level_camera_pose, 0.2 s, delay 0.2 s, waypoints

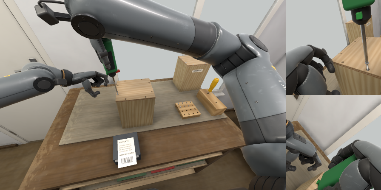R -129 164 347, 6 100 5, -42 -3 91, 35, tips 16 22 123, 26 73 125, 6 74 124, -15 74 121. L -192 321 384, 46 89 4, -41 25 -88, 20, tips 17 -21 108, 26 -72 109, 6 -44 75, -13 -40 67. Base. Head -8 43. Camera 575, 0 68 73, 100 0 0
R468541337506600505458497591035t500500500i500500500m500500500r500500500 L452580346546589504459525412020t500500500i500500500m500500500r500500500 B500500500 E500500

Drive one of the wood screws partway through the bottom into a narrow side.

R468545337506600504458499591021t506546479i498471490m500484495r501493498 L452580347546589504459525412020i500500499
